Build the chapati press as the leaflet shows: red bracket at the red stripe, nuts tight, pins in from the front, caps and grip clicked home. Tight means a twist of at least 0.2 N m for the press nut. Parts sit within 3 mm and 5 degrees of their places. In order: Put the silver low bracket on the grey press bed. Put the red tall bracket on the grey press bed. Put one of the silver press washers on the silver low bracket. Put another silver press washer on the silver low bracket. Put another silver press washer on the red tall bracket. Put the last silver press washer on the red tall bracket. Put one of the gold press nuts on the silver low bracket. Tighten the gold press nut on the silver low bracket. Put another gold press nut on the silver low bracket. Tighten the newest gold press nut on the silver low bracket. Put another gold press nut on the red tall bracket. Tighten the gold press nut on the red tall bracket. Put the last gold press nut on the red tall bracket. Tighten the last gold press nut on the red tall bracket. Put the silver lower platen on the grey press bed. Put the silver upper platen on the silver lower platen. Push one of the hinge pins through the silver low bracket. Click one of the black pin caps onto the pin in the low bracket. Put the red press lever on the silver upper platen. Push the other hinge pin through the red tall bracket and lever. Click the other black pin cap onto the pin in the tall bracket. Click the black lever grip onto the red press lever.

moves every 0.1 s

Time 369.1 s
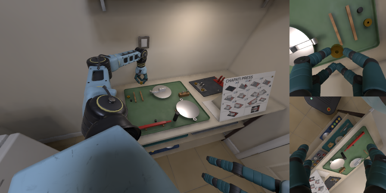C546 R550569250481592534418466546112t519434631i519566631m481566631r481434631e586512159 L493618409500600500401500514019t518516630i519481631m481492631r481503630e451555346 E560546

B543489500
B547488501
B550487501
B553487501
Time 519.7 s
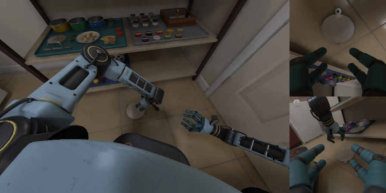C557 R560634299413508549548531582052t519466631i519534631m481534631r481466631e623567231 L494651331462588528441500419045t518530631i519470632m481470631r481530631e455556322 E517557

R500528500e500529500 L500529500e500529500
R500530500e500530501 L500530500e500530500
R500529500e500530500 L500529500e500530500
R499529500e500530500 L500529500e500530500
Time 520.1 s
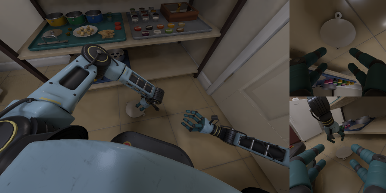C557 R560634299413508549549531582052t519466631i519534631m481534631r481466631e623567231 L494651331462588528441500419045t518530631i519470632m481470631r481530631e455556322 E517557

R499529499e500529500 L500529500e500530500
R499528499e500528500 L500528500e500529500
R500525500e501526499 L500525499e499527500
R500520500e501524497 L500520499e498524501
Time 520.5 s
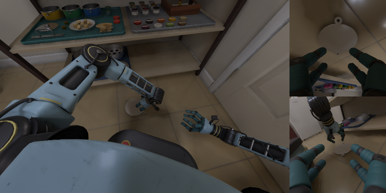C557 R560634299413508549549531582052t519466631i519534631m481534631r481466631e623567231 L495651331462588528441500419045t518530631i519470632m481470631r481530631e455556322 E517557

R500516500e501519497 L499516500e498518501
R500511500e501513499 L499511500e499513499
L499507500
hold
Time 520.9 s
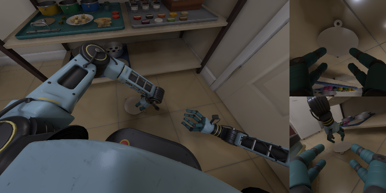C557 R560632299413508549549531582052t519466631i519534631m481534631r481466631e624566230 L494649331462588528441500419045t518530631i519470632m481470631r481530631e454554322 E517557

hold
hold
hold
L501520500t500499500i500502499m500501500
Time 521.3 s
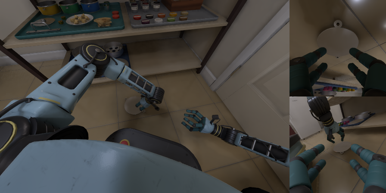C557 R560632299413508549549531582052t519466631i519534631m481534631r481466631e624566230 L494649331462588528441500419044t518530631i519470632m481470631r481530631e455555322 E517557

L502540499t500491498i500514497m500513497r500487498
L502555499499500500500t500496500i500503500m500504500r500496501
L501555499t500489498i500516496m500516496r500484497e509544488
L500546499t500502501i500496501m500497501r500503501e504540488
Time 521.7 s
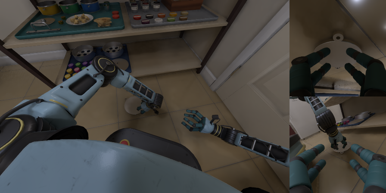C557 R560632299413508549549531582052t519466631i519534631m481534631r481466631e624566230 L495666331461588526442499419026t518522630i519480630m481480629r481520630e459565319 E517557

L499534499
L500520499
hold
hold
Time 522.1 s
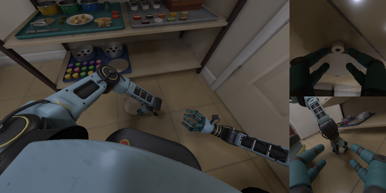C557 R560632299413508549549531582052t519466631i519534631m481534631r481466631e624566230 L495673331461588527442499419037t518527631i519474631m481474631r481526631e460573317 E517557

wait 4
L500500501
hold
hold
hold
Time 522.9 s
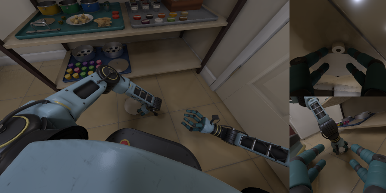C557 R560632299413508549549531582052t519466631i519534631m481534631r481466631e624566230 L495673331462588527441499419037t518527631i519474631m481474631r481527631e460573317 E517557

hold
L500501499
L499502499501500500500
hold
L499502500
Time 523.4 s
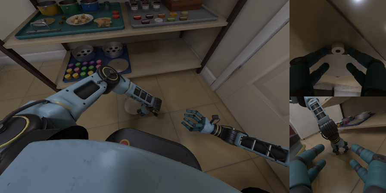C557 R560632299413508549549531582052t519466631i519534631m481534631r481466631e624566230 L495674331462588528441500419037t518527631i519474631m481474631r481527631e460573317 E517557

L500502500
L500503500
L500500500
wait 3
Lt501499500i500499500
hold
Lt500495500i500504500m500505500r500495500
hold
L500501500t500495500i500505500r500495500
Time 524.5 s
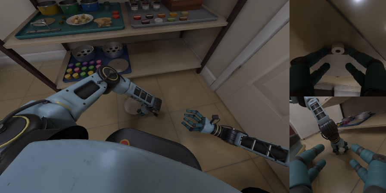C557 R560632299413508549549531582052t519466631i519534631m481534631r481466631e624566231 L495674331462588527441500419032t518524631i519476631m481477631r481524631e460573317 E517557

Lt500495500i500505500m500505500r500495500
L500502500t500495500i500505500m500504500r500495500
Lt500494500i500505500m500504500r500495500
Lt500494499i500505500m500504500r500495500
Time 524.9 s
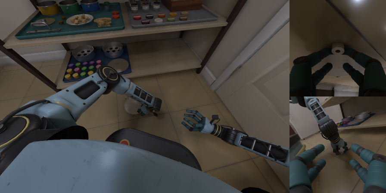C557 R560632300413508549549531582052t519466631i519534631m481534631r481466631e624566231 L495674331462588527441500419027t518522632i519479631m481481631r481518631e460573317 E517557

Lt500493499i500505500m500504500r500495500
L499502500t500493499i500506500m500504500r500495500
Lt500499500m500504500r500495500
Li500501499m500504500r500495500
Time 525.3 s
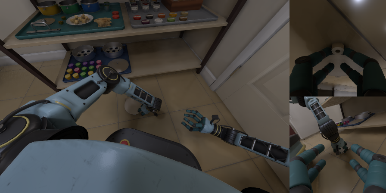C557 R560632300413508549549531582052t519466631i519534631m481534631r481466631e624566231 L495674331462588528441500419022t518518632i519481632m481486631r481513631e460573317 E517557

L499502499500500500500i500501499m500504500r500495500
Lm500504500r500495500
L499502500i500501500m500504500r500495500
L499502500m500504500r500495500
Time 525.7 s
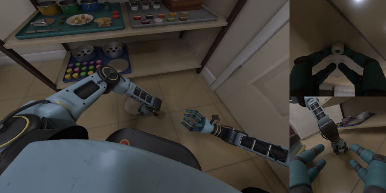C557 R560632299413508549549531582052t519466631i519534631m481534631r481466631e624566231 L495674331462588528441501419022t518518631i519480631m481490631r481507631e460573317 E517557

Lt501493498i500510497m500508497r500491496
Lt501481492i500527488m500523486r500476485
Lt501471485i500540475m500536473r500465471
Lt500470483i500542471m500537469r500464468
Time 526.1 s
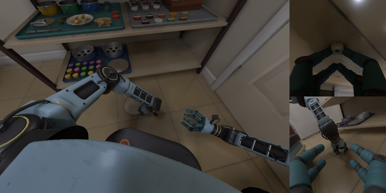C557 R560632299413508549549531582052t519466631i519534631m481534631r481466631e624566231 L495674331462588528441501419016t519515630i519483630m481494630r481503630e460573317 E517557

Li500542471r500464468
hold
L500500498499500500500t500473485
L501497498498501499500
L502494497497501497500
L504489496496500495500
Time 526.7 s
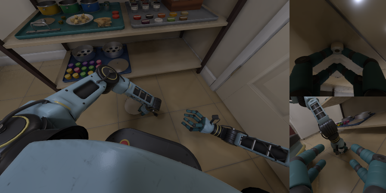C557 R560632299413508549549531582052t519466631i519534631m481534631r481466631e624566230 L495674331464589527441500419016t519515630i519483630m481494629r481503629e459573317 E517557

L506484496495500493500t500475487i500539475m500534474r500467473
L507480496494500491500t500473485i500542471m500536470r500464469
L507477495493500489500
L507475496492500488500i501542471
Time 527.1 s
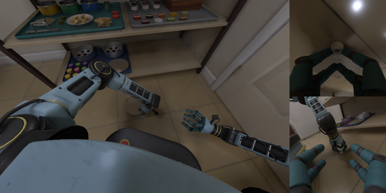C557 R560632299413508549549531582052t519466631i519534631m481534631r481466631e624566230 L497668329472594521441501419016t519515630i519483630m481494629r481503629e453568319 E517557

L507473495491500487500t499473485
L506473496490500487500
L505477497492499489500
L503486499495500493500
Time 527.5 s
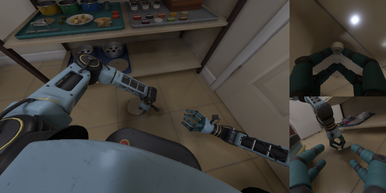C557 R560632299413508549548531582052t519466631i519534631m481534631r481466631e624566230 L500660327487598511441501419016t518515630i519483630m481494629r481503629e444563321 E517557

hold
L500497500499500499500
L500498500
hold
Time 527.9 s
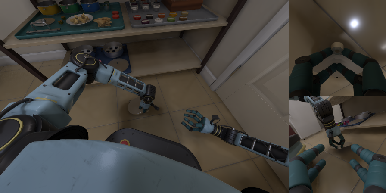C557 R560632299413508549549531582052t519466631i519534631m481534631r481466631e624566230 L500659327489599509441501419016t518515630i519483630m481494629r481503629e442562321 E517557

L502497499500500499500
L508491496498499495500
L515484492496498491500
L521479490494497488500
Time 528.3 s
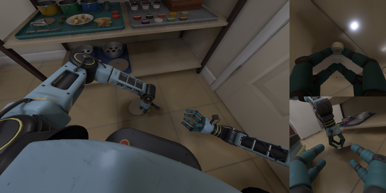C557 R560632299413508549549531582052t519466631i519534631m481534631r481466631e624566230 L502657326493600507442502418016t518515630i519483630m481494629r481503629e441562321 E517557

L523478488493497486500
L524477489492496486500
L524478489491497485500
L524478490491497485500
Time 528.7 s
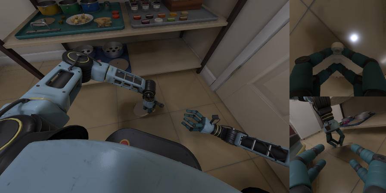C557 R560632299413508549549531582052t519466631i519534631m481534631r481466631e624566230 L511650322509600498446503416016t518515630i519483630m481494629r481503629e437561321 E517557

L524478490491497485500
L523479491491495484500
L521481495492493485500
L515486502494488488500
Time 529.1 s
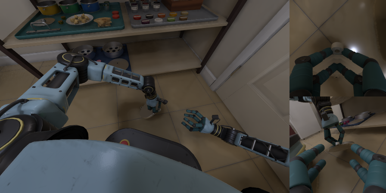C557 R560632299413508549549531582052t519466631i519534631m481534631r481466631e624566230 L519643319527596489451504413016t518515630i519483630m481494629r481503629e434562320 E517557

L510490510496483491500
L506493516498479494500
L504494519499477495500
L502495519500477496500
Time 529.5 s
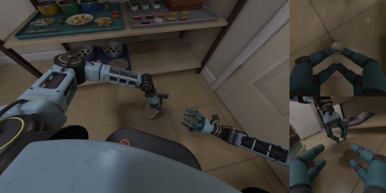C557 R560632299413508549549531582052t519466631i519534631m481534631r481466631e624566230 L522641323537593493471504404016t518515630i519483630m481494629r481503629e431563320 E517557

L500495519500476496500
L498495519500476497500
L496496519500476496500
L495496518500476496500
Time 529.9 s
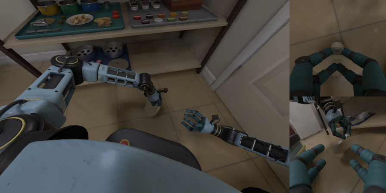C557 R560632299413508549549531582052t519466631i519534631m481534631r481466631e624566230 L522640330541591503499504400016t518515630i519483630m481494629r481503629e428563319 E517557

R498501502 L494496517500476496500
R489506510497501500500 L493496517501476497500
R480512520494502500500 L493496515501477497500
R473516526492502499500 L492496515502477497500e493503497
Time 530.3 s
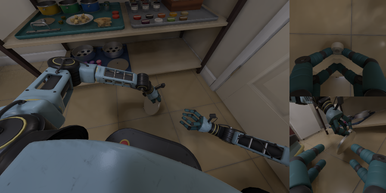C557 R557634302413509549549533581052t519466631i519534631m481534631r481466631e623568233 L520639336542589515526504404016t518515630i519483630m481494629r481503629e426564318 E517557

R471517529491503499500 L490496514502476496500e493503497
R470517529491503499500 L490496513502476496500
R470518529490503499500 L489496511502476496500
R470518529491503499500 L488496510502476497500
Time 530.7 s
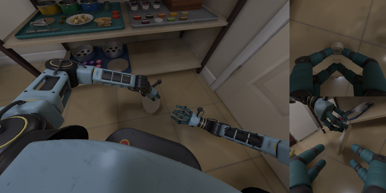C557 R548640312415514550551541576052t519466631i519534631m481534631r481466631e618573242 L517638341540587528552504414016t518515630i519483630m481494629r481503629e423565317 E517557

R470518530491503498500 L488496509502476497500
R470518530491503498500 L488497509502476497500
R472517527491503498500 L489497508502478498500
R481512519 L492497505502485498500
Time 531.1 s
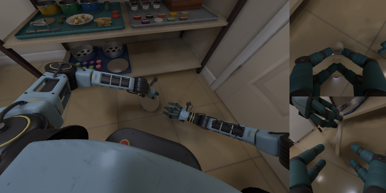C557 R538647321416520550553548570052t519466631i519534631m481534631r481466631e611578252 L513637344533585540573504432016t518515630i519483630m481494629r481503629e422568315 E517557

L495498502501492499500
R497501503
hold
hold
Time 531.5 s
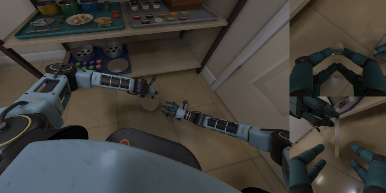C557 R535648324417523551555550568052t519466631i519534631m481534631r481466631e610579254 L512637345531585543578504437016t518515630i519483630m481494629r481503629e421569315 E517557

hold
Lt501474486i501542470
hold
R501499501
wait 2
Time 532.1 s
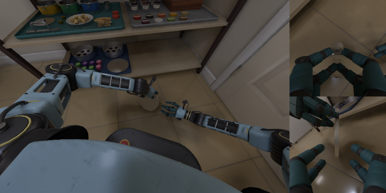C557 R535648324417523551555549568052t519466631i519534631m481534631r481466631e610579254 L512637345531585543577504437016t518515630i519483630m481494629r481503629e422568315 E517557

R501499500
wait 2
R498500501t500501500i500499500m500499500r500501500
R488502506499500501500t500511500i500489500m500489500r500511500
R477505511499501501500t500508498i500488498m500488498r500512498
